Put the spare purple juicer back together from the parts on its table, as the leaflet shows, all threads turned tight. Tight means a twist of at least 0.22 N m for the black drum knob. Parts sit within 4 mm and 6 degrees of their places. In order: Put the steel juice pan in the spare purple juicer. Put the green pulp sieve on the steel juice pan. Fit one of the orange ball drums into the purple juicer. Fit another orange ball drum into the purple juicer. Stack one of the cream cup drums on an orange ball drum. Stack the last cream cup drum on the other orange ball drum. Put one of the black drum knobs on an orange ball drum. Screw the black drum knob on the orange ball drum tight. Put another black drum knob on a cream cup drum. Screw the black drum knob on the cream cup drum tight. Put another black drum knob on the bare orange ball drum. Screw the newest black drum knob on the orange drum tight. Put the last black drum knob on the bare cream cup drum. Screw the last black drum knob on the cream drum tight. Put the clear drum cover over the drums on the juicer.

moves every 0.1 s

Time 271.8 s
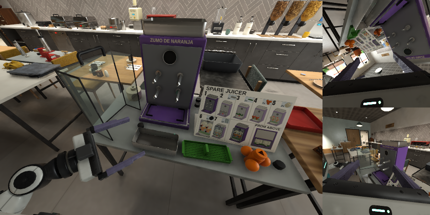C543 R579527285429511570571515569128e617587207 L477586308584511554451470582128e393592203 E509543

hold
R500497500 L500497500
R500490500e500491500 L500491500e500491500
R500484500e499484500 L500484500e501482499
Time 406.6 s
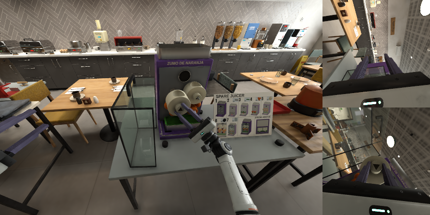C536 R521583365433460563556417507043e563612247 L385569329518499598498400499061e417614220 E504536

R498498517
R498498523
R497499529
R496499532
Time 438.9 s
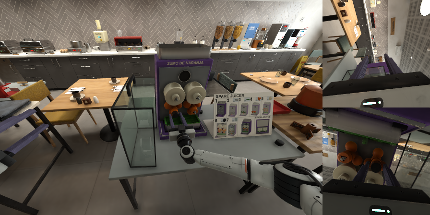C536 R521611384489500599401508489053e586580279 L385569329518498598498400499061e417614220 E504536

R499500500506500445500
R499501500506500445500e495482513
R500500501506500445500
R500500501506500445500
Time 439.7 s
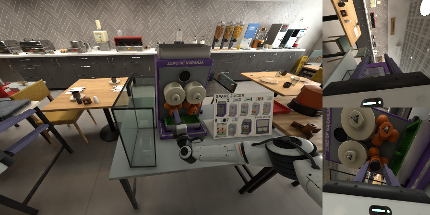C536 R521611385489500599518598502053e582565289 L385569329518499598498400499061e417614220 E504536

hold
R499500500500500500500
hold
R500500500500500500478
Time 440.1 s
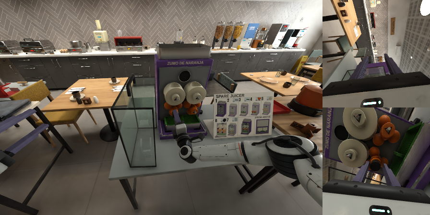C536 R521610385489500599519598502053e582565289 L385569329518498598498400499061e417614220 E504536

hold
hold
hold
R500504500499500503500
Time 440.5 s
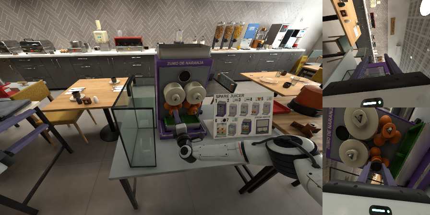C536 R521610385489500599519598503039e582565289 L385569329518498598498400499061e417614220 E504536

R500504500497500522500
R500504500495500544500e506515492
R501504500493500554500e507518490
R501504500493500557500e507520488
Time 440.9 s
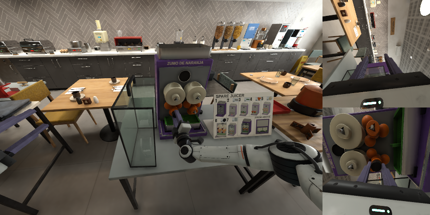C536 R521609385489500599466594497039e584570286 L385569329518498598498400499061e417614220 E504536

R501504500493500557500e505521487
R500504500493500557500e504520487
R500504500493500557500e503520487
R500504500493500557500e502520487
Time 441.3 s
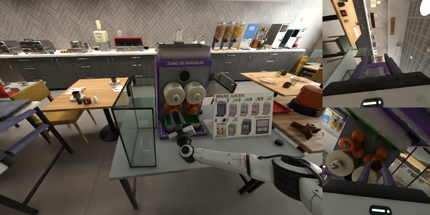C536 R521609385489500599407535490039e586579281 L385569329518498598498400499061e417614220 E504536

R500505500493500557500e501519487
R500505500493500557500e499518487
R500505500493500557500e498518486
R500505500493500557500e497518486
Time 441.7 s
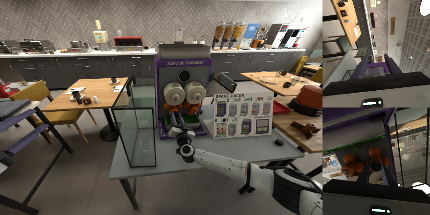C536 R521609385489500599413452491039e586586276 L385569329518498598498400499061e417614220 E504536

R500504500494500558500e496518486
R500504500494500558500e495517486
R500504500494499557500e494517485
R500504500494499557500e493517485
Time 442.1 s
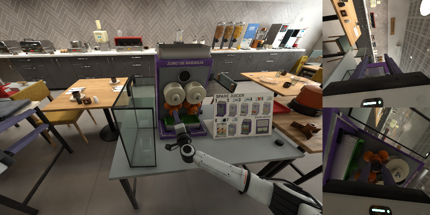C536 R521609385490500599469405497039e584593270 L385569329518498598498400499061e417614220 E504536

R500504500494499557500e492516485
R500504500494500557500e490516485
R500504500493500557500e489515486
R500504500493500557500e487515485
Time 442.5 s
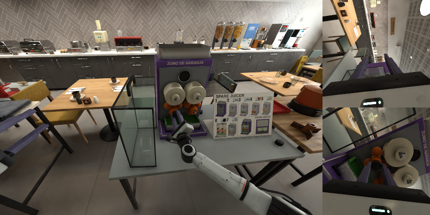C536 R521610385489500599560420507039e580600264 L385569329518498598498400499061e417614220 E504536

R500504500493500557500e486514485
R500503500493500558500e485513486
R500503500493500558500
R500503500493500557500
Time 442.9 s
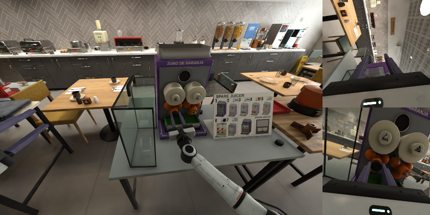C536 R521610385489500599599495511039e573606258 L385569329518498598498400499061e417614220 E504536

R501503500493500557500e481511486
R501503500493500557500
R501504500493500557500e477509486
R501504500493500557500e475508486
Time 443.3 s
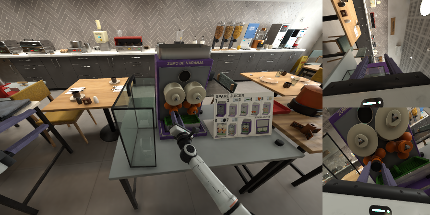C536 R521610385489500599569572508039e564610252 L385569329518498598498400499061e417614220 E504536

R501504500493500557500e472506486
R501504500493500557500e469504486
R502504500494500557500e477502490
R502504500495501541500e489501495
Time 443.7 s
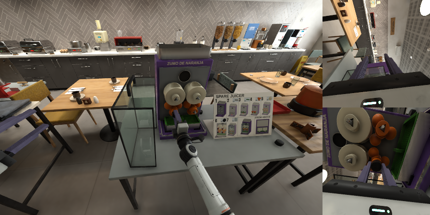C536 R521609385488500599501600500039e553612247 L385569329518498598498400499061e417614220 E504536

R502505500497501518500e495501497
Re498501498
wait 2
R500501500500500500500
hold
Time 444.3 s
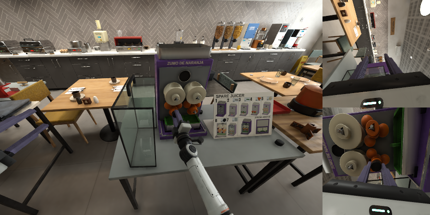C536 R521609385488500599475597498039e552612247 L385569329518498598498400499061e417614220 E504536

hold
hold
R500500500
hold
hold
hold
R500500500500500500513
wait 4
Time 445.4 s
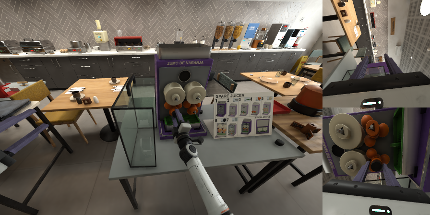C536 R521609385488500599475597497052e552612246 L385569329518498598498400499061e417614220 E504536

hold
R500500500500500497500
R501502500502501478500e499500500
R501504500504500457500e505500501
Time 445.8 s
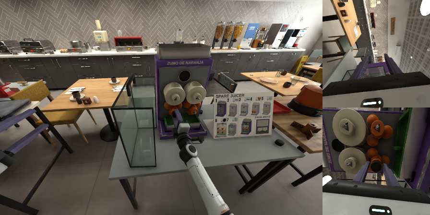C536 R521610385489500599498600500052e552612247 L385569329518498598498400499061e417614220 E504536

R500504499505500448500e519499506
R501501500506500450500e527497510
R501500500504500469500
hold
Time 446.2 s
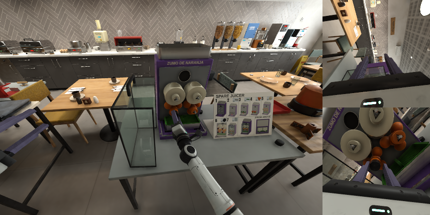C536 R521610385489500599552585506052e560611249 L385569329518499598498400499061e417614220 E504536

R500500500500500499500
R500500500
hold
R500500500500500500478
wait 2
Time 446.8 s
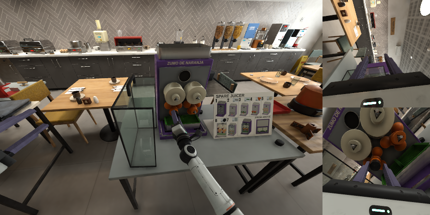C536 R521610385489500599554584506048e560611250 L385569329518498598498400499061e417614220 E504536

hold
hold
hold
R502504500499500503500
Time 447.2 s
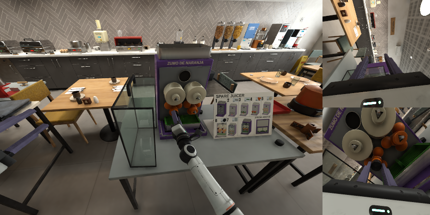C536 R520609385489499599553584507039e560611250 L385569329518498598498400499061e417614220 E504536

R502504500498500515500
R502504500496500525500
R502504500497500519500
R502504500498501508500
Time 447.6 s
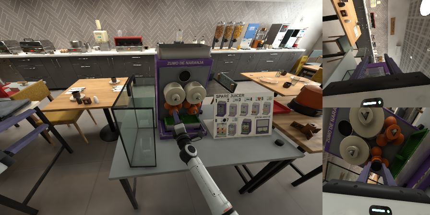C536 R520609385488500599530595504039e556612248 L385569329518498598498400499061e417614220 E504536

hold
hold
R503504500499501503500
R502504500499501506500
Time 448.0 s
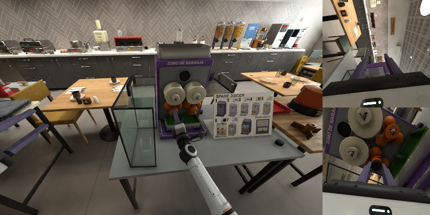C536 R520609385488499599528596504039e555612248 L385569329518498598498400499061e417614220 E504536

R502504500498501507500
R502504500498500507500
R502504500498500507500
R502504500498501508500
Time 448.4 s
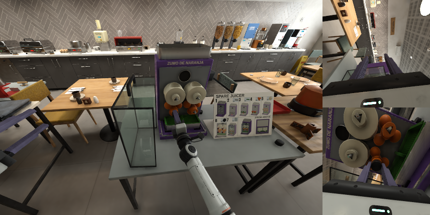C536 R520609385488499599517599503039e554612247 L385569329518498598498400499061e417614220 E504536

R502504500498501508500e498500499
R503505500498501507500
R503505500498500507500
R503505500498500507500
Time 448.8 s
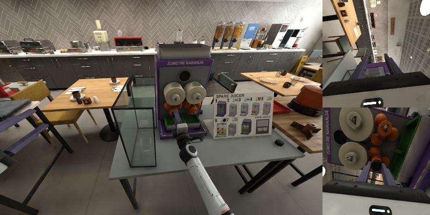C536 R520609385488499599506600501039e553612247 L385569329518498598498400499061e417614220 E504536

R503505500498501507500e498501499
R502505500498501507500e499501499
Re501500500
hold
